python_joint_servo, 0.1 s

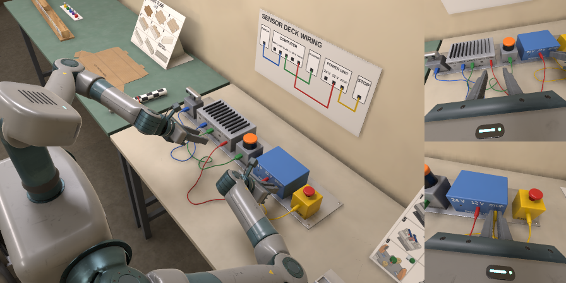R joints 58 12 -83 94 8 -82 -98, 729 29 64, 78 1 -63, 1 -100 0, 12. L joints 77 65 -98 134 22 -68 -94, 610 315 168, 76 -1 -65, 0 -100 2, 45. Torso joints 743. Base. Camera 46 -562 1100, 42 60 -68, 81 -58 -1
right.servo_j([1.016, 0.217, -1.451, 1.634, 0.148, -1.426, -1.714])
right.gripper.move(0.012)
left.servo_j([1.352, 1.142, -1.719, 2.336, 0.378, -1.184, -1.640])
left.gripper.move(0.045)
torso.move(0.743)
base.move(0.000, 0.000, 0.000)

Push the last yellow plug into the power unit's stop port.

right.servo_j([1.022, 0.212, -1.449, 1.602, 0.145, -1.401, -1.718])
right.gripper.move(0.000)
left.servo_j([1.352, 1.141, -1.719, 2.335, 0.379, -1.184, -1.640])
